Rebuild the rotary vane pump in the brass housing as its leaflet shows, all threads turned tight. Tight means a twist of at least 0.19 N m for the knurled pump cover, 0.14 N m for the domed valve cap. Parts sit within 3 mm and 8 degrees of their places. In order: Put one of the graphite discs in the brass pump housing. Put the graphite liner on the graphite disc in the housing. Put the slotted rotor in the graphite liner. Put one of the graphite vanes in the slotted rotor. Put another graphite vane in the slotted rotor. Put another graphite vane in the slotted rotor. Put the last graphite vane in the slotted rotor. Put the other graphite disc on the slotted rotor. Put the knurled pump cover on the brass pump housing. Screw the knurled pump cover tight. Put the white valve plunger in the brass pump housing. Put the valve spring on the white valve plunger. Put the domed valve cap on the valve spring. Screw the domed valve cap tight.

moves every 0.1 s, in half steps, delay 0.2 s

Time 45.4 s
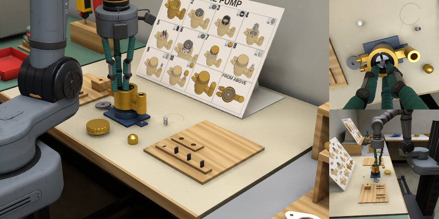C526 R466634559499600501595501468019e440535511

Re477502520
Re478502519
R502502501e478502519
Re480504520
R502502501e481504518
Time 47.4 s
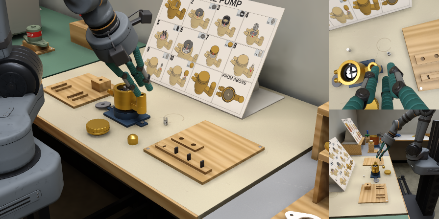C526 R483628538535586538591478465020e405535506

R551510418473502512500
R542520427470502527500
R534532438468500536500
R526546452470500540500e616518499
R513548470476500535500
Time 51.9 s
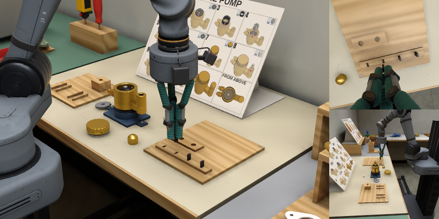C526 R500641508501600500595500467005e447539507

hold
R500486500500492500500
R499470502500484500500
R493454510500472500500
R487444520500460500500
R481450536500454500500
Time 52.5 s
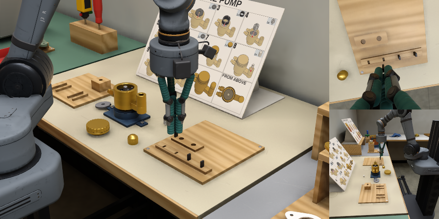C526 R500637508500600500596500473005e446538507

R473464550499452502500
R467478558499452502500
R466488562502452501500
R466496562502452501500
R466500562500454500500
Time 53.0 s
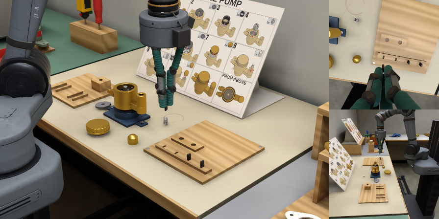C526 R494626518501600499599500515005e437536509

R465500564500452500500
R465500564502452501500
R466500562502452501500
R466500562502454501500
R466500562502454501500
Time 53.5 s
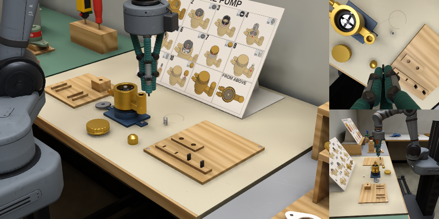C526 R485625536500600499582500557005e431536513

R465502564500452500500
R466506562501452498500
R468510559503456500500
R476514542502466501500
R486518525502476501500
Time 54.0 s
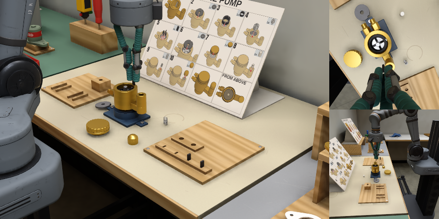C526 R475626553501600499549500587005e429536518

R494512511502488501500
hold
hold
hold
R502512497
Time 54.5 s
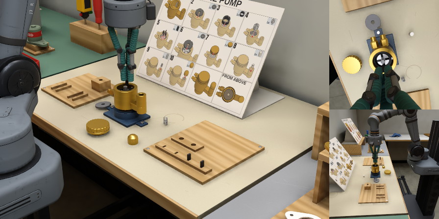C526 R471629559500600500531500595005e429537521

R502522497501500498500
R504522498
R501518498
R500516500
R500512500
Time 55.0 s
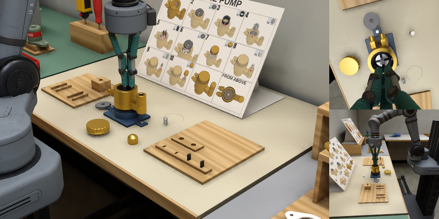C526 R472633559501600501531499595005e430537522

hold
hold
hold
R500500500500500500514
hold
hold
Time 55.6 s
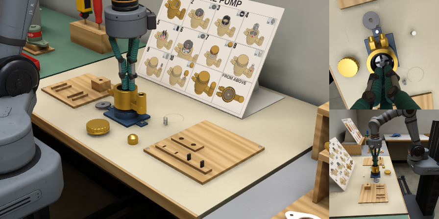C526 R472635559501600501532499595005e430538522

hold
hold
hold
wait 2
R502488497505494496500
R508476493512488491500
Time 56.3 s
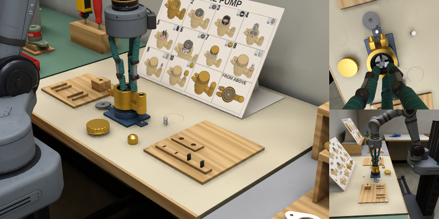C526 R472635559501600501532499595020e430538522

R514472481519480484500
R524478471527472478500
R530486463526468472500
R533490460521468468500
R535494456516468465500e449500474
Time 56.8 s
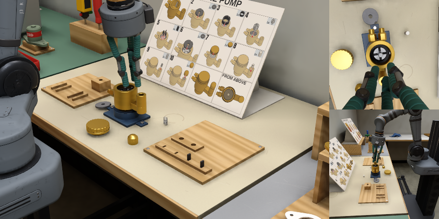C526 R474630556509599512519486597020e421535512

R538496453512466464500e456502492
R537498450502466464500e474500501
R541498446493466462500e489498504
R542500441484464468500
R544500435475464474500
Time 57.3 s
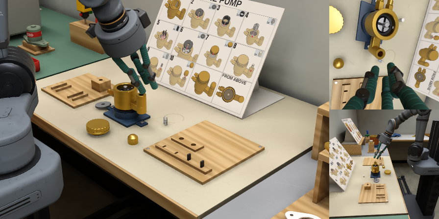C526 R484628544531588535482469593020e410534506

R545500436470464477500
R544500435468464479500
R541502436468464483500e530502493
R540502437466466492500
R533506442463466502500
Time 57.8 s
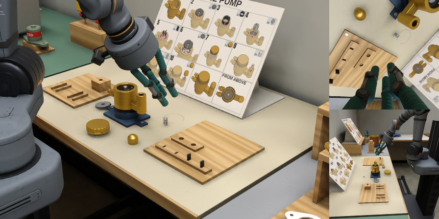C526 R497628525543585531444498583020e414534507

R535510446464468511500
R531518448466468519500
R524524451469468524500
R519534462474468528500
R514542471477468530500
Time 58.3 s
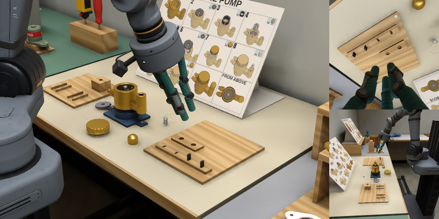C526 R506630510530594515419517557020e430535505

R506542482483472530500
R500536493488478523500
R498520499493488512500
R497506500
hold
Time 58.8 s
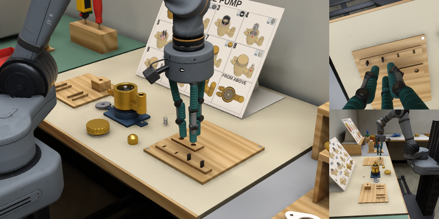C526 R509639503504600502405503532020e454541505

hold
R503512500
R501526498500502500500
R501534498502504501500
R501536498500504500496
